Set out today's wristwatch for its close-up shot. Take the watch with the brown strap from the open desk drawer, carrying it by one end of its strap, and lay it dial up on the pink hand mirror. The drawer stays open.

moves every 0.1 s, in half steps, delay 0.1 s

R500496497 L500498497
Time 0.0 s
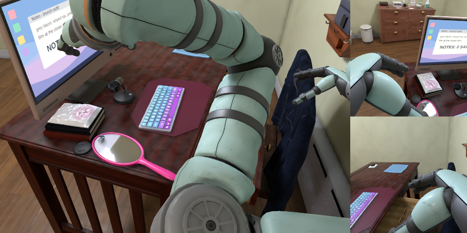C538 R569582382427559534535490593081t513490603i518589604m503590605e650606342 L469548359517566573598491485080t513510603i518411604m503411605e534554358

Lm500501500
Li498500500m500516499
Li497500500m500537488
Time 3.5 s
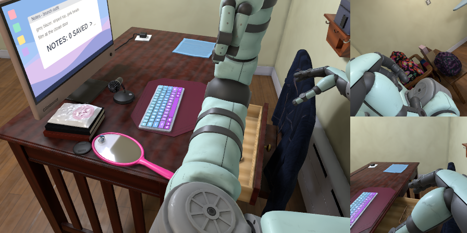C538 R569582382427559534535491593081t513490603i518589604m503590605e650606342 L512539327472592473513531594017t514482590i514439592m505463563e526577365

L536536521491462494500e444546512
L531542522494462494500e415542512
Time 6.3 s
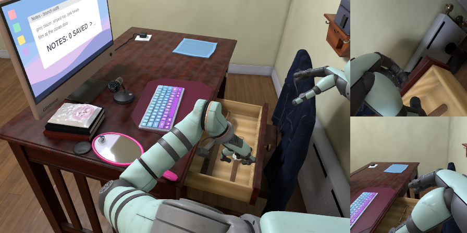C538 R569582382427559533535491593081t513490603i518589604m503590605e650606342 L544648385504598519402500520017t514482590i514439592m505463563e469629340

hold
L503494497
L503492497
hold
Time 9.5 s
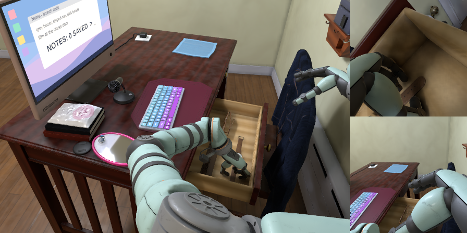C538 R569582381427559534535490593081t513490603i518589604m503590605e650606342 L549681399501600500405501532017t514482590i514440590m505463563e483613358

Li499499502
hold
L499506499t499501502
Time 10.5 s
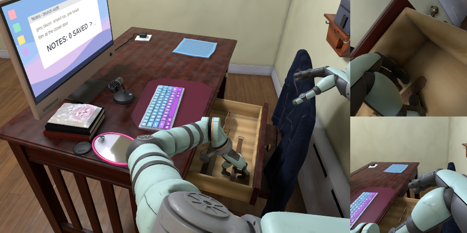C538 R569582382427559533535491593081t513490603i518589604m503590605e650606342 L550681399501600500405501532012t514478590i514444591m505463563e483612358

Lt500497501i500504501
Li500504501
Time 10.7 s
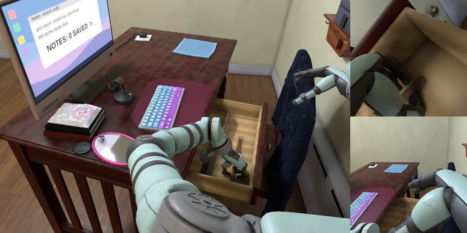C538 R569582381427559534535491593081t513490603i518589604m503590605e650606342 L550681399501600500405501532009t514477590i515447591m505463563e483612358

Lt500497501i500504501
Lt500497500i500504501
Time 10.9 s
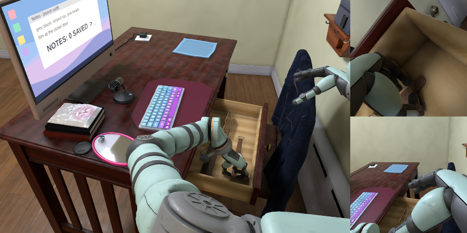C538 R569582381427559534535491593081t513490603i518589604m503590605e650606342 L549681399501600500405501532007t514475590i515449591m505463563e483612358

Lt501500500i500501500
Lt501498499i501502499m500500498
Lm500500497
Lt501497499i501503499
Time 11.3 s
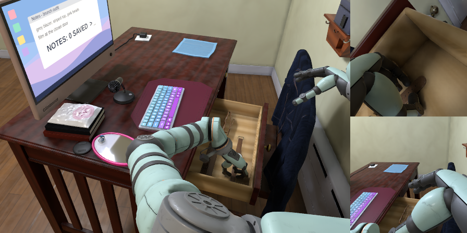C538 R569582381427559534535491593081t513490603i518589604m503590605e650606342 L550681399501600500405500532006t514475590i515449591m505463562e483612358

Lm500500497
Lm500500497
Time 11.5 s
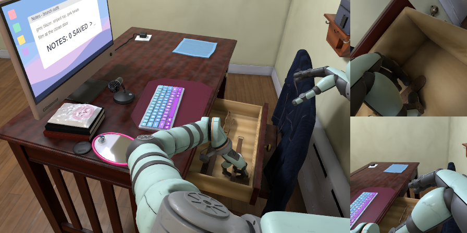C538 R569582382427559533535491593081t513490603i518589604m503590605e650606342 L549681399501600500405501532006t515475590i516449590m505463560e483612358

hold
hold
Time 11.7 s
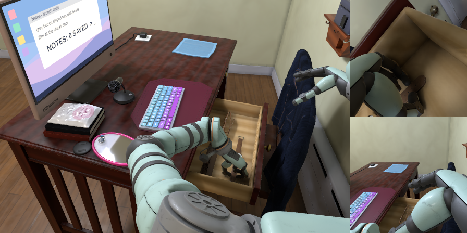C538 R569582382427559534535491593081t513490603i518589604m503590605e650606342 L549681399501600500405501532006t515475590i516449590m505463558e483612358

L499494496496500501500m500500497
L499482496490500504500
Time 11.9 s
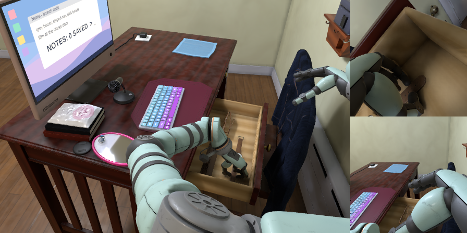C538 R569582382427559534535491593081t513490603i518589604m503590605e650606342 L549681399501600500405501532006t515475590i516449590m505463557e483612358

L501464499486500506500t500497499i500504499
L500450497480500509500m500500498
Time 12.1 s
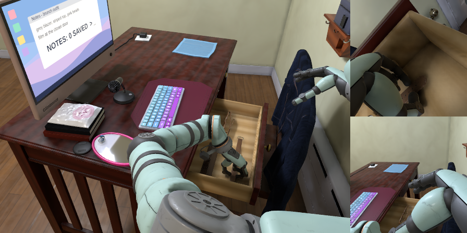C538 R569582382427560533535491593081t513490603i518589604m503590605e650606342 L549679399499600495405500532006t515475590i516449591m505463555e483612358

L498442490473500510500
L496436482468500510500
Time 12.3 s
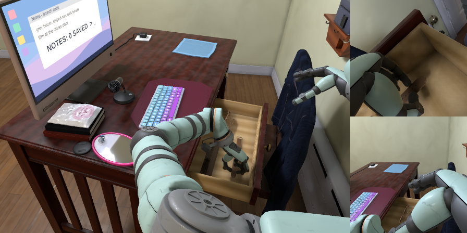C538 R569582382427559534535491593081t513490603i518589604m503590605e650606342 L549673398495599486405500532006t515475590i515449591m505463554e485608360

L493434473466500512500
L488436466465500513500
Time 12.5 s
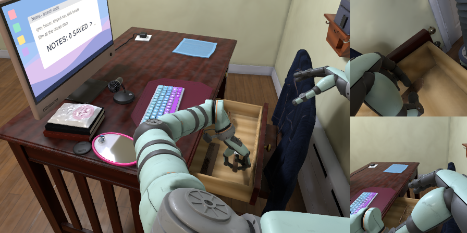C538 R569582382427559534535491593081t513490603i518589604m503590605e650606342 L548666396491596474405500532006t515475590i515449591m505463554e487604362

L487440456463498512500
L489442448465496510500
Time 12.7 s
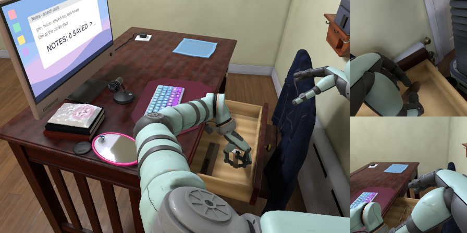C538 R569582382427559533535491593081t513490603i518589604m503590605e650606342 L547659391487591461405500531006t515475590i515450591m505463554e487601363

L496446443468490510500
L506452445468484510500
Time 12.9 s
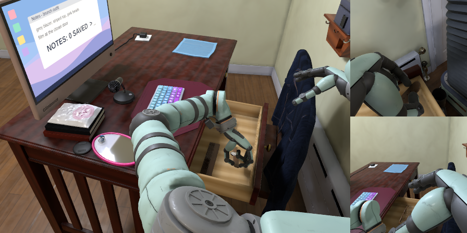C538 R569582382427559533535491593081t513490603i518589604m503590605e650606342 L546653385485585450404500529006t515475590i515450591m505463554e485599363

L514458449469480506500
L521462456472476506500
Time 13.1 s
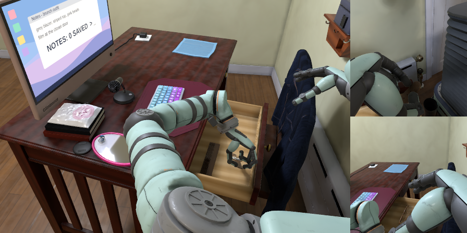C538 R569582382427559533535491593081t513490603i518589604m503590605e650606342 L547648379486578439403500523006t515475590i515450591m505463554e482598363

L524468464473474505500
L524470473475472500500
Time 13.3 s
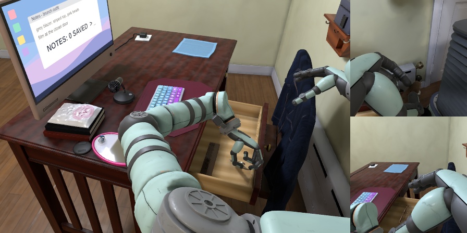C538 R569582382427559533535491593081t513490603i518589604m503590605e650606342 L550644374490571430401500513006t515475590i515450591m505463554e479599362

L524472481476472499500
L525474491477472500500
